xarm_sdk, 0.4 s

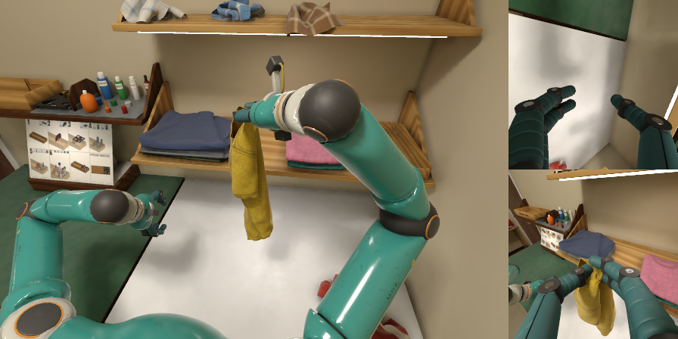R 428 -103 1381, 76 53 -38, 57 -82 -1, 0, tips 0 -7 145, 12 2 147, -12 9 145. L 434 169 1042, 64 -1 -77, 77 0 64, 51, tips 0 35 146, 12 -33 146, -12 -33 147. Base. Camera -51 -179 1601, 79 11 -60, 14 -99 -1
right.set_servo_cartesian([427.9, -102.5, 1381.0, -178.2, -67.8, 33.2])
right.set_gripper_position(0)
right.move_thumb(0.0, -7.3, 144.6)
right.move_index(11.5, 1.7, 146.9)
right.move_middle(-11.5, 8.9, 144.6)
left.set_servo_cartesian([434.2, 169.0, 1041.9, 140.6, 0.3, 89.8])
left.set_gripper_position(343)
left.move_thumb(0.0, 34.5, 145.6)
left.move_index(11.5, -33.4, 146.3)
left.move_middle(-11.5, -33.5, 146.8)
base.move(0.0, 0.0, 0.0)

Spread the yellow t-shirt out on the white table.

right.set_servo_cartesian([427.7, -102.5, 1381.2, -178.2, -67.9, 33.1])
right.move_thumb(0.0, 17.6, 128.7)
right.move_index(11.5, -21.1, 133.2)
right.move_middle(-11.5, -7.7, 136.0)
left.set_gripper_position(342)
left.move_thumb(0.0, 34.6, 145.6)
left.move_index(11.5, -33.8, 146.4)
left.move_middle(-11.5, -33.3, 146.8)
base.move(-46.8, -2.1, 0.0)
